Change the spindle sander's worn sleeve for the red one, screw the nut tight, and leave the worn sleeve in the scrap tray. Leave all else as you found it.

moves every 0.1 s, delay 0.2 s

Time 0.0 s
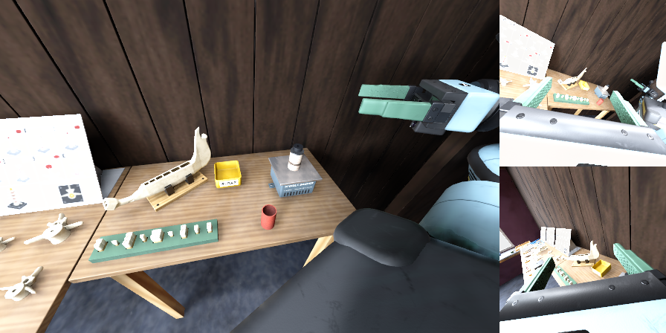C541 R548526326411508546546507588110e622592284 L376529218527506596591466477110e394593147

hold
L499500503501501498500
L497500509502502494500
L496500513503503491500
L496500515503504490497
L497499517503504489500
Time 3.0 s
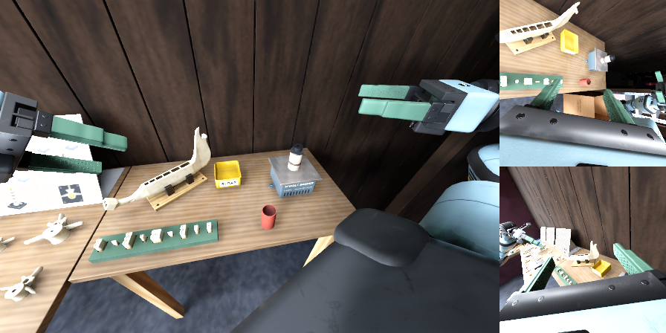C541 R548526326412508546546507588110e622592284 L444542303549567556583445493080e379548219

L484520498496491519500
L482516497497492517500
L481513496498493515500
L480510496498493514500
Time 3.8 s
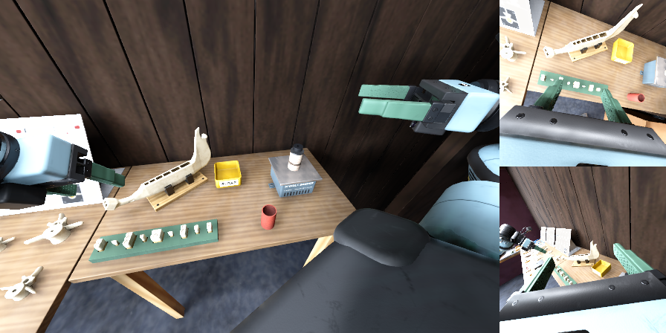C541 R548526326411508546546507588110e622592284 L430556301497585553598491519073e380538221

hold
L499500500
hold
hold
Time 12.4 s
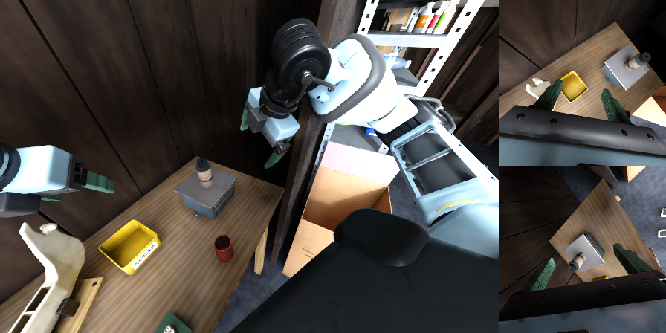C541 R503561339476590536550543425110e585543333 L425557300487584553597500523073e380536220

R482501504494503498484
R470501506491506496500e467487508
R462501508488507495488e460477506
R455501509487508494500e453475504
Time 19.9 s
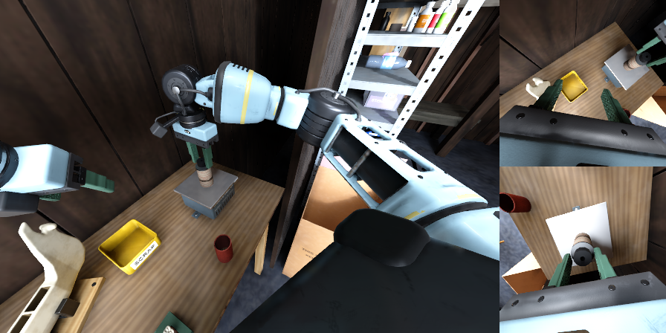C541 R464581347502600500413501549042e539540334 L425557300487584553597500523073e380536220

R500500500500555500500
R500499500500555500500
R500499500500555500500
R500500500500556500500
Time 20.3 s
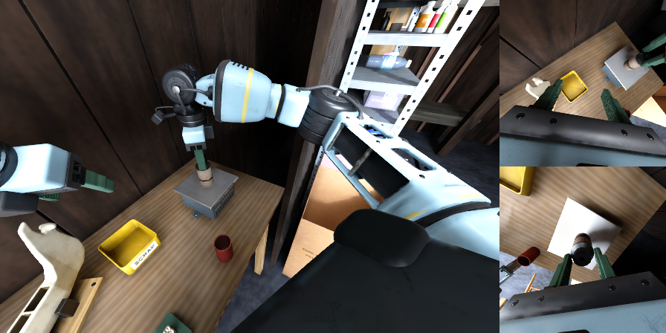C541 R464581347501600500488500599042e539538334 L426557300487584553597500523073e380536220

R500501500500556500500
R500500500500555500500
R500500500500555500500
R500500500500555500500e501494499
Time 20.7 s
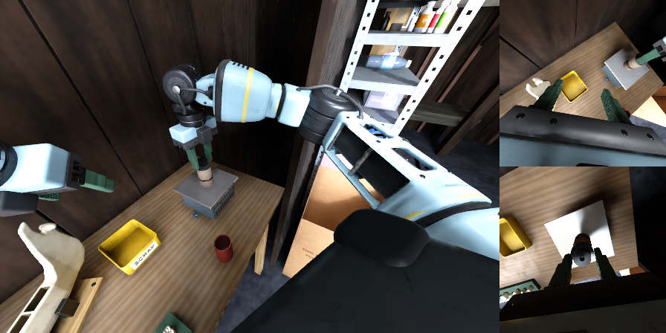C541 R464581347501600500565499576042e539538334 L426557300487584553597500523073e380536220

R500500500499555500500
R500499500499555500500
R500503499499556499500
R500500500500556499500
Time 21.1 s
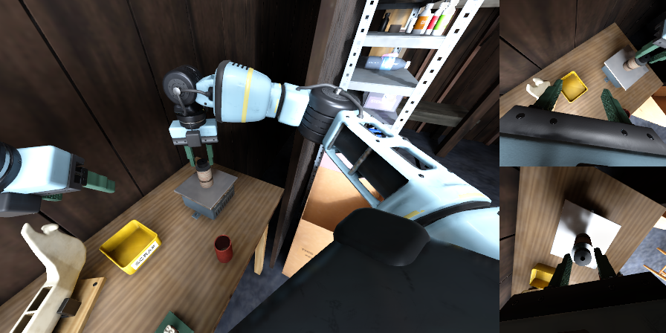C541 R464582347501600500600499504042e539537334 L425558300487584553597500523073e380537220

R500499500500555499500
R500499500500555500500
R500500500500552500460
R500500500500534500460
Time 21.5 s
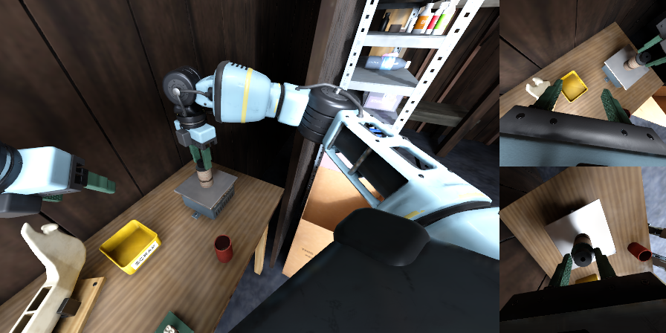C541 R464582347502600500570499429042e539537334 L425558300487584553597500523073e380537220

R500500500500515500460
hold
R500500500500501500500
hold
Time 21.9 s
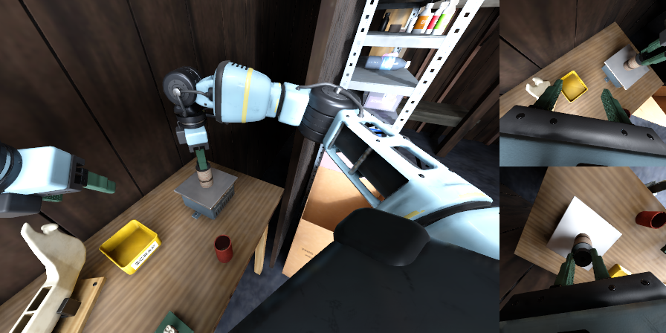C541 R464582347501600500534500406029e539537334 L425558300487584553597500523073e380537220

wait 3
R500500500500477500500
R500500500500454500500
R500500500500445500500
R500500500500445500500
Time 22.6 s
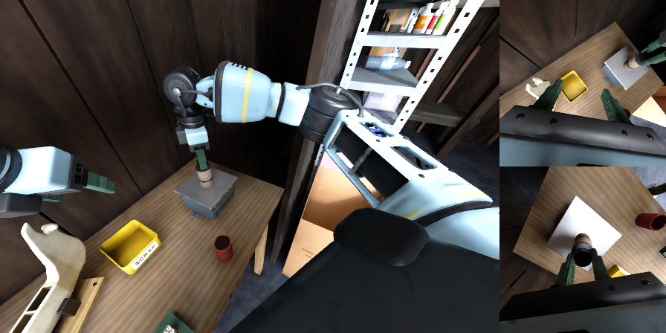C541 R464582347501600500537499407029e539537334 L425558300487584553597500523073e380537220

R500500500500444500500
R500500500500444501500
R500500500500445501500
R500500500500445501500
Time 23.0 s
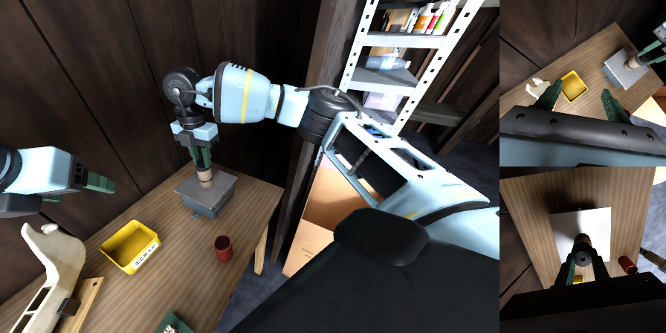C541 R464582347502600500596498473029e539538334 L425558300487584553597500523073e380537220

R501500500500444501500e501499501
R501500500500444501500
R501500500500445501500
R501500500500445501500
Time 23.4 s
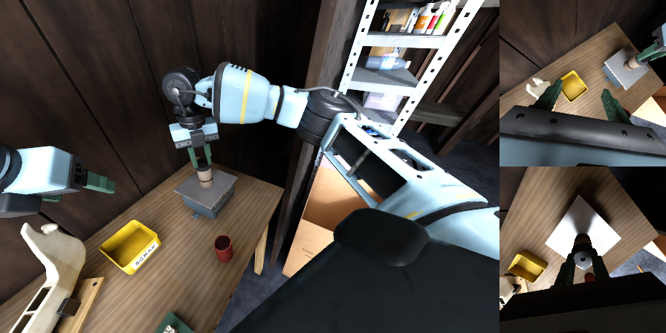C541 R464582347502600500585498553029e539538334 L425557300487584553597500523073e380537220

R501500500500445501500
R501500500499444501500
R501500500499444501500
R501500501499445500500
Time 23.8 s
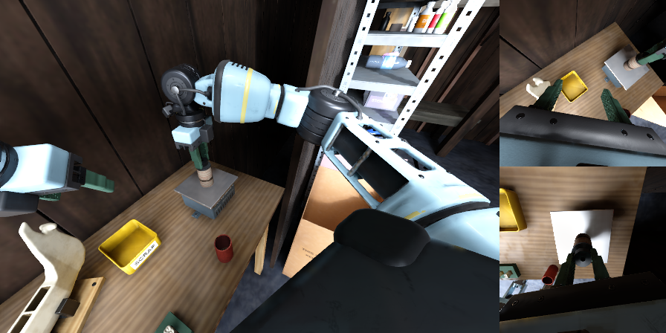C541 R464581347502600501518499598029e539538334 L426557300487584553597500523073e380536220

R501500501500445500500
R501500501500445500500e502498500
R501500501500445500500
R501500501500444500500
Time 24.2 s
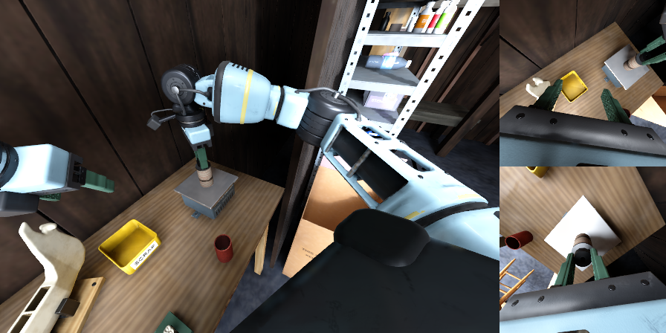C541 R464581347502600500440501580029e539539334 L425557300487584553597500523073e380536220

R501500501500444500500
R501500501500445500500
R501500501500445500500
R501500501500444500500
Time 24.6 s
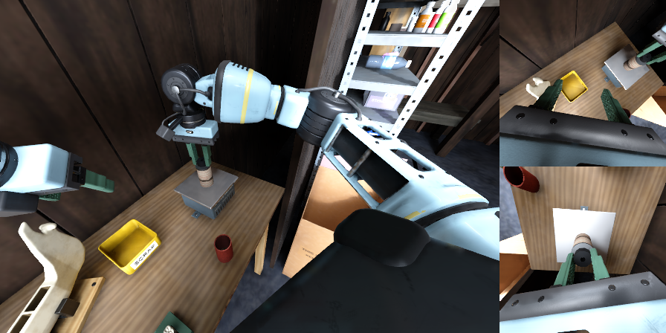C541 R464581346501600500402501519029e539539334 L426557300487584553597500523073e380536220

R501500501500444500500
R500500501500448500513
R500500501500466500500
R500500501499485500500
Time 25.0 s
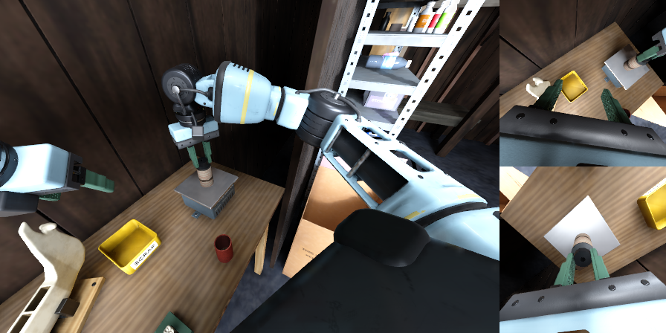C541 R464581346501600500420501441029e539540334 L426557300487584553597500523073e380536220

R500500500
R500500499500499500500
hold
hold
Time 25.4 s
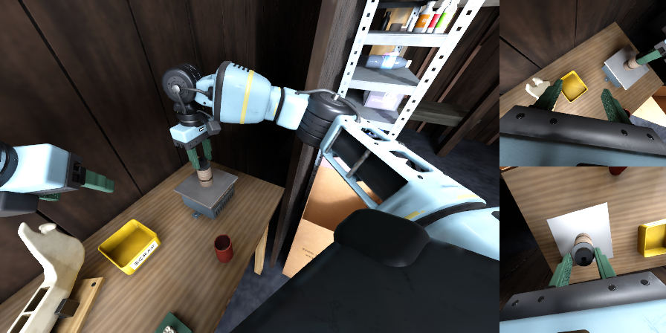C541 R464581347502600500451500413042e539540334 L426557300487584553597500523073e380536220

hold
hold
R500500500500523500500
R500500500500546500500e501497500
R500500500500555500500
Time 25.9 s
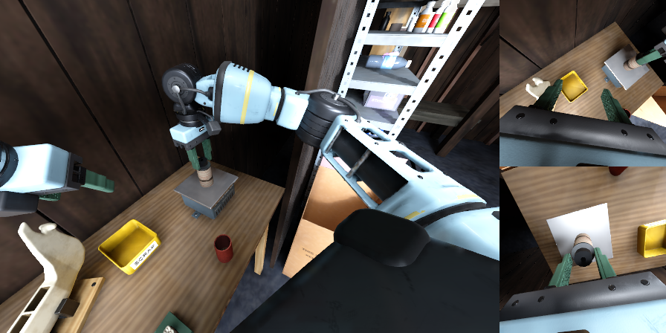C541 R465581347502600500452501413042e539540334 L426557300487584553597500523073e380536220

R500499500500556500500
R500500500500556500500
R500500501500555500500
R500500501500555500500
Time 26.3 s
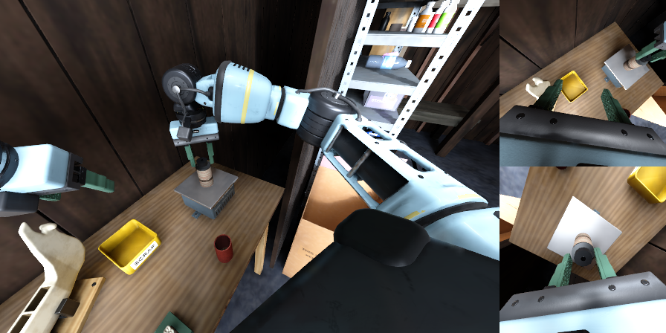C541 R464581347501600500405501469042e539540334 L425557300487584553597500523073e380536220

R500500500500556500500
R500500499500556500500
R500500500500555500500e499497500
R500500500499555500500
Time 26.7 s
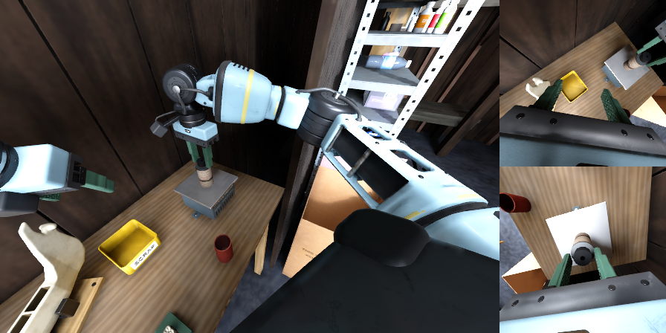C541 R464581347501600500419501558042e539540334 L425557300487584553597500523073e380536220

R500500500499555500500
R500500500500556500500
R500500500500556500500
R500500500500555500500e499495500
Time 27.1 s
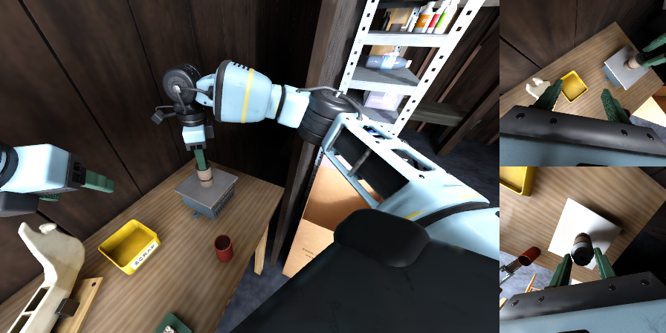C541 R465581347501600500488500599042e539539334 L425557300487584553597500523073e380536220

R500500500500555499500
R500499500500555500500
R500500500500555500500
R500500500500556500500
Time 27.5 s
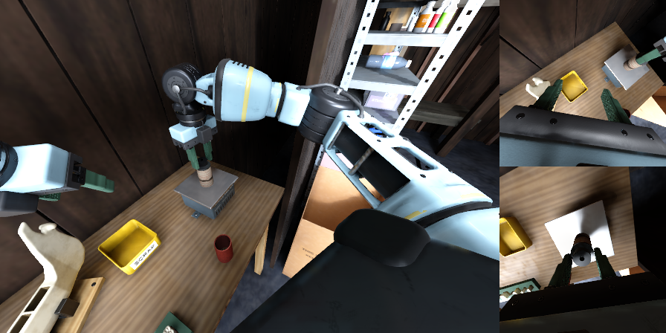C541 R465581347501600500557499582042e539537334 L426557300487584553597500523073e380536220

R500500500500556500500
R500500500500555500500
R500500500499555500500
R500500500499555500500
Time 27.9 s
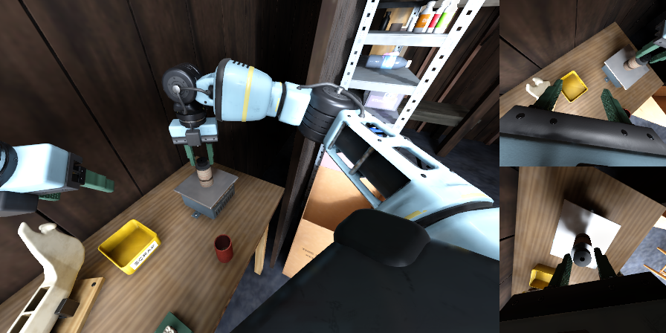C541 R465581347501600500600499503042e540537334 L426557300487584553597500523073e380536220

R500500500500556499500
R500500500500556499500e499494499
R499500500500552500460
R500500500500534500460
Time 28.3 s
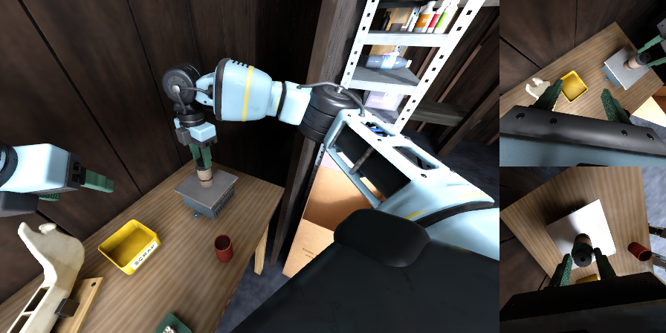C541 R464581347501600500570499428042e539537334 L426557300487584553597500523073e380536220

R500500500500515500467
hold
hold
R500500501500477500500
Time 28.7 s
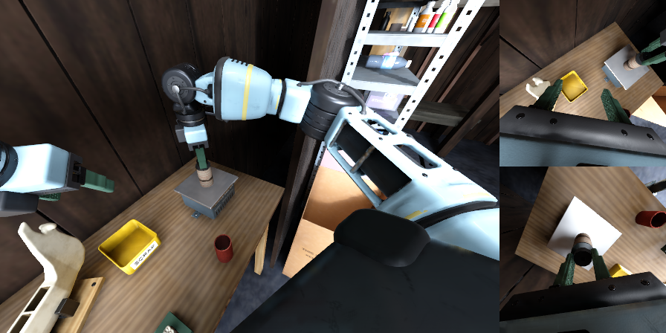C541 R464581347501600500534500406031e540535334 L426557300487584553597500523073e380536220

R500500501500454500500
R500500501500445500500
R500500500500445500500
R500500500500445500500
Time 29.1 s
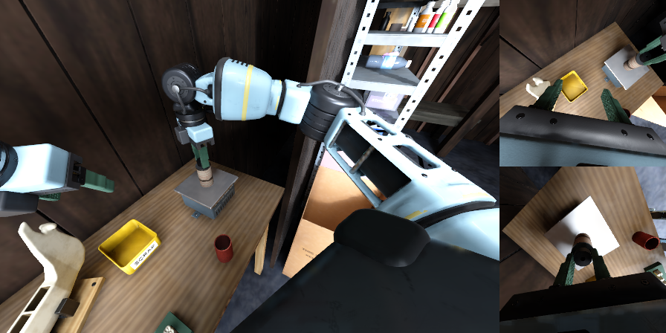C541 R464581347501600500570499429031e539536334 L426557300487584553597500523073e380536220

R500500500500444500500
R500500500500444501500
R500500500500445501500
R500500500500445500500
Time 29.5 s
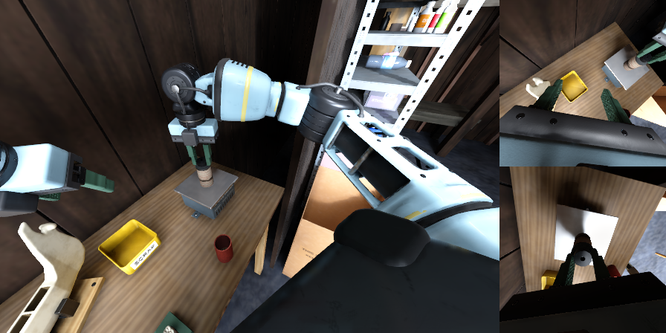C541 R464581347502600500600498504031e539537334 L426557300487584553597500523073e380536220

R500500501500444500500e502498499
R500500501500444501500
R501500501500445501500
R501500501500445501500
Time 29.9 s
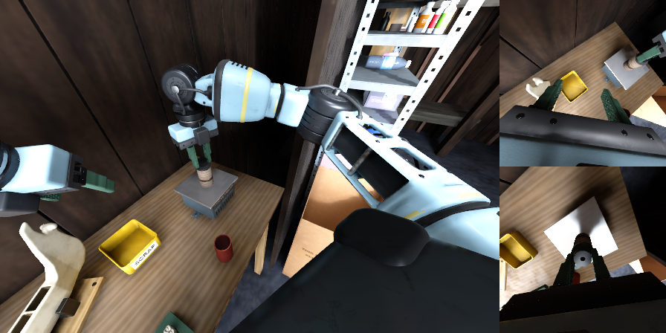C541 R464581347502600500572499569031e539538334 L425557300487584553597500523073e380536220

R501500501500445500500
R501500501500444500500
R501500501500444500500
R501500501500445500500
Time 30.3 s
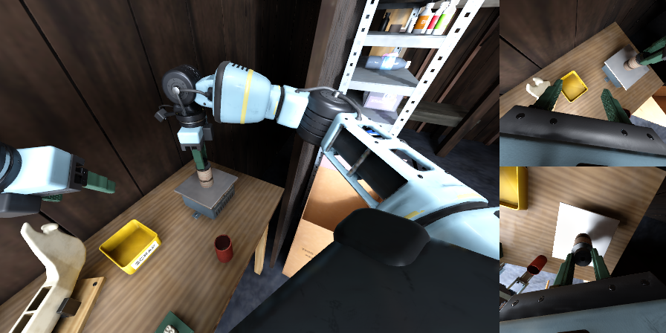C541 R464582347501600500487500599031e539539334 L425558300487584553597500523073e380537220

R501500501500445500500
R501500501500445500500
R501500501500445500500
R501500501500444500500
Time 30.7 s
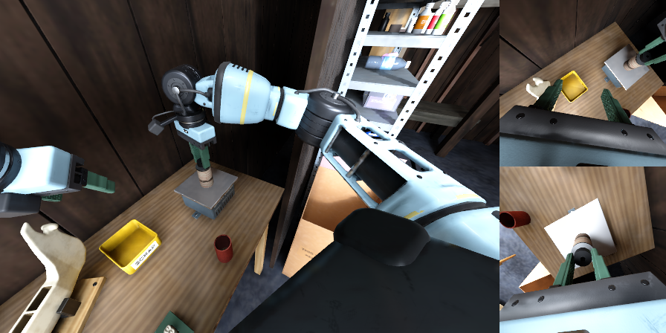C541 R464581347501600500425501566031e539540334 L425558300487584553597500523073e380537220

R501500501500444500500
R500500501500445501500
R500500501500445501500
R500500501500445500500
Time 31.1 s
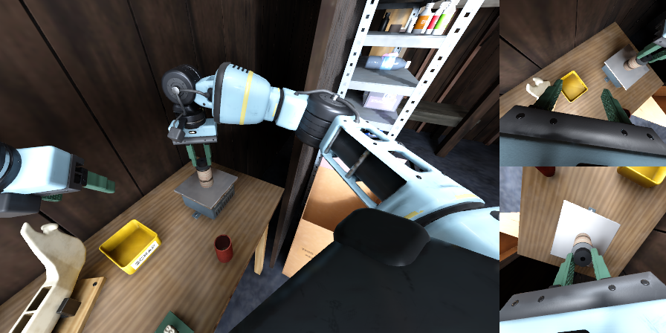C541 R464581347502600500402502478031e539541335 L425558300487584553597500523073e380537220

R500500501500448500511
R500500501500465501500
R500500501500485501500
R500500500500496500500
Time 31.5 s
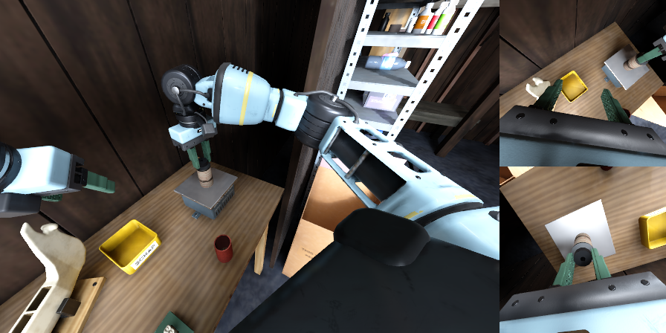C541 R464581347502600500445501417039e538541334 L425558300487584553597500523073e380537220

hold
hold
hold
hold
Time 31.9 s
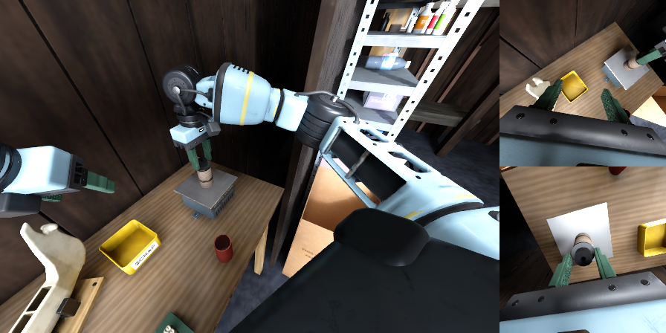C541 R464581347501600500451501413042e539541335 L425558300487584553597500523073e380537220

R500500500500523500500e502495500
R500500500500546500500
R500500500500555500500
R500499500500555500500
R500500500499555500500
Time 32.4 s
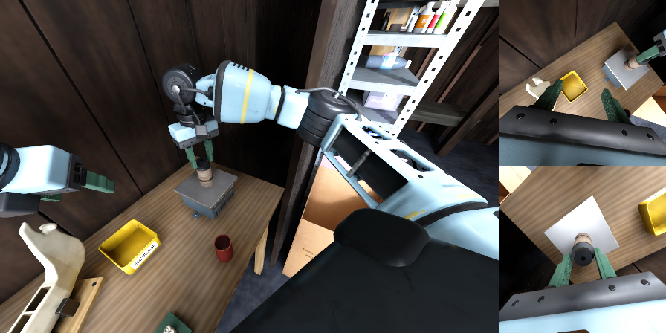C541 R464581347501600500425501434042e539539334 L425557300487584553597500523073e380537220

R500500500499555500500
R500500500500555500500
R500500500500556499500
R500500500500556500500
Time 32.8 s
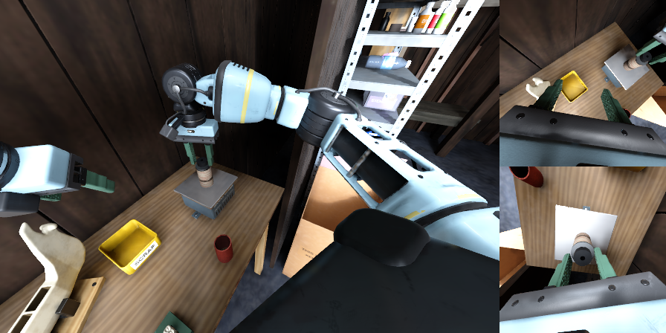C541 R464581347501600500402501520042e539539334 L425557300487584553597500523073e380536220

R500500500500555500500
R501500500500555500500
R500500500500555500500
R500500500500555500500e501496500
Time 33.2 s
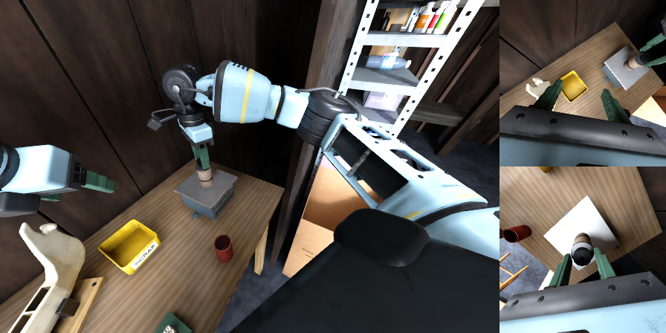C541 R464581347501600500449501586042e539539334 L425557300487584553597500523073e380537220

R500500500500556500500
R500500500499556500500
R500500500499555500500
R500500500500555500500
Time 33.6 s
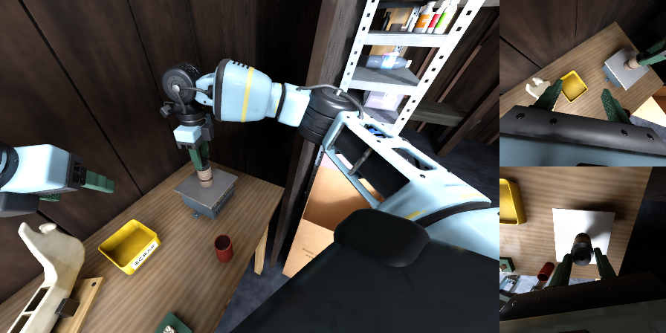C541 R464580347501600500529499596042e539538334 L425557300487584553597500523073e380536220

R500500500500555499500
R500500500500555499500
R500501500500556500500
R500500500500556500500e500496500
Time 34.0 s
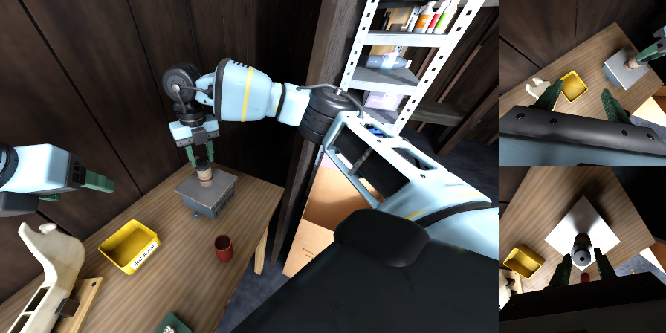C541 R464580347501600500585499552042e539538334 L425557300487584553597500523073e380536220

R500500500500555500500
R500499500500555500500
R500500500500555500500
R500500500499556500500
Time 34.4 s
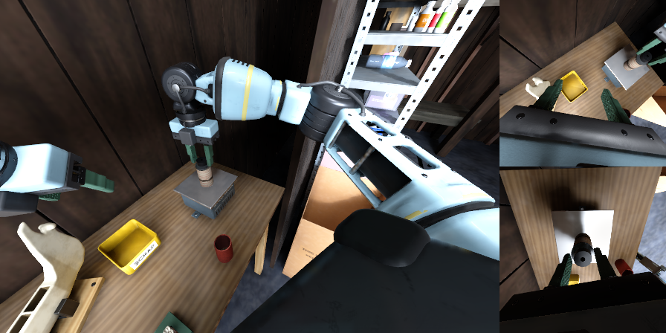C541 R464580347501600500593499463042e539536334 L426556300487584553597500523073e380536220

R500500500499552500460
R500500500500534499460
R500500500500515499466
hold
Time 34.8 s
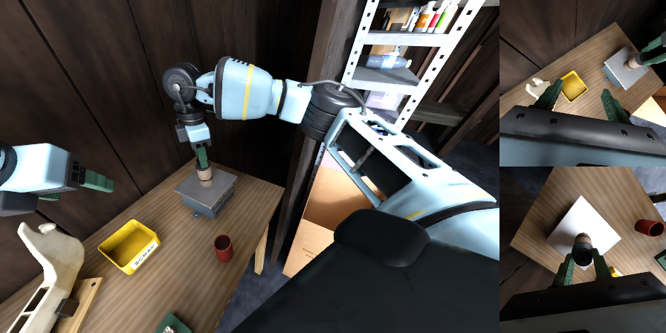C541 R464580347501600500546500411034e540536334 L426556300487584553597500523073e380536220

hold
hold
hold
R500500500500477501500
R500500500500454501500e502498500
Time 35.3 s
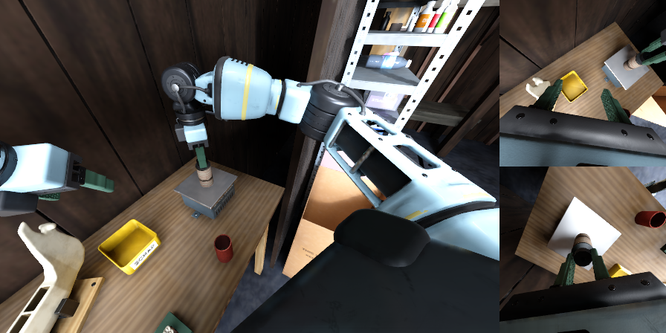C541 R465580347502600500534499406030e539536334 L426556300487584553597500523073e380536220

R500500500500446500500
R500500500500445500500
R500500500500445500500
R500500500500445500500
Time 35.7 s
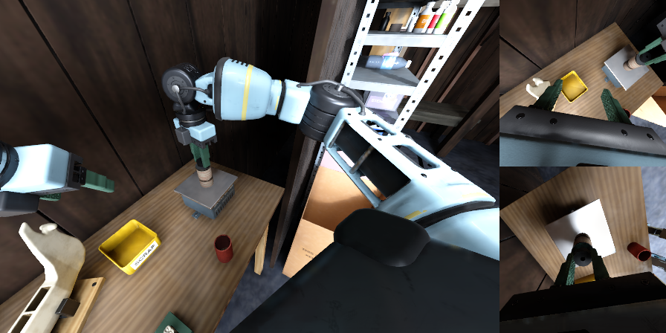C541 R464581347501600500583499445029e539536334 L425557300487584553597500523073e380536220

R500500500500444501500
R500500500500444501500
R501500500500445501500
R501500500500445501500
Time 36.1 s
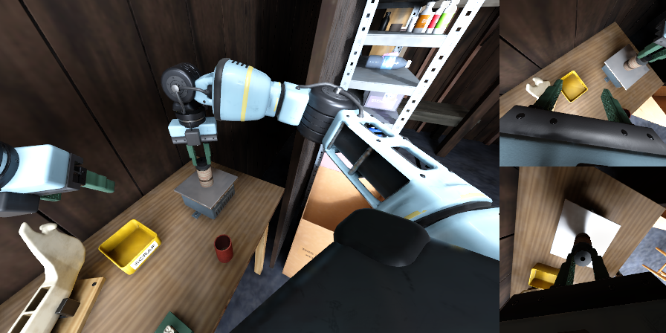C541 R464581347502600500597498525029e539537334 L425557300487584553597500523073e380536220

R501500500500444501500
R501500500500444501500
R501500500500445501500
R501500500500445501500
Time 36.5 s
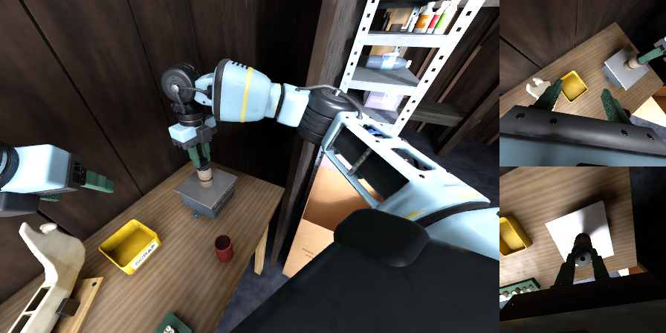C541 R464581347502600500547499588029e539538334 L425557300487584553597500523073e380536220

R501500500500444500500e501499500
R501500501500444500500
R501500501499445500500
R501500501500445500500
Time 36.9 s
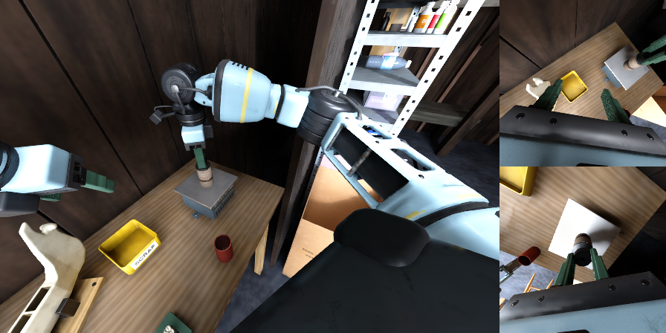C541 R464581347501600501467500594029e539539334 L425557300487584553597500523073e380537220

R501500501500445500500
R501500501500445500500
R501500501500445500500
R501500501500444500500
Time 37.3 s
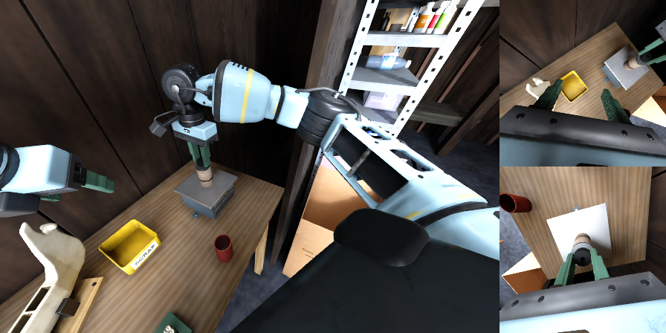C541 R464581347501600500408501540029e539539334 L425557300487584553597500523073e380537220

R501500501500444500500
R501500501500445500500
R500500501500445500500
R500500501500448500513e500497500
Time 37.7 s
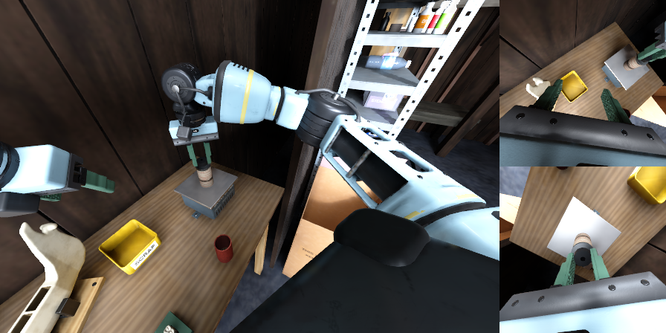C541 R464581347501600500409501459029e539540334 L425557300487584553597500523073e380537220

R500500501500465500500
R500500501500485500500
R500499500500496500500
hold
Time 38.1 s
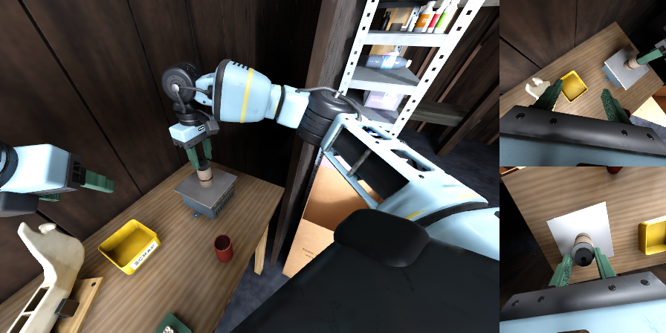C541 R464580347502600500448501415042e539539334 L425557300487584553597500523073e380536220

hold
hold
R500500500500523500500
R500500500500546500500
R500500500500555500500
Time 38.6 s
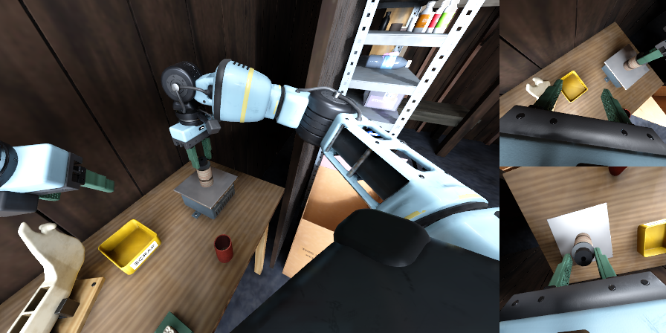C541 R465580347502600500451501413042e539539334 L426557300487584553597500523073e380536220

R500500500500555500500
R500500500500555500500
R500500500500555500500
R500500500500556500500
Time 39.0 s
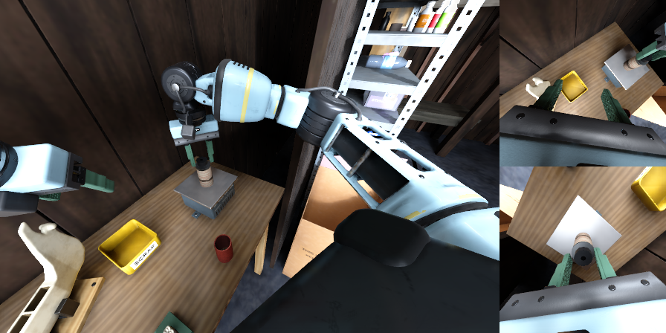C541 R465580347502600500405501469042e539539334 L426557300487584553597500523073e380536220

R500500500500556500500
R500500500500555500500
R500500500500555500500e500497500
R500500500500555500500
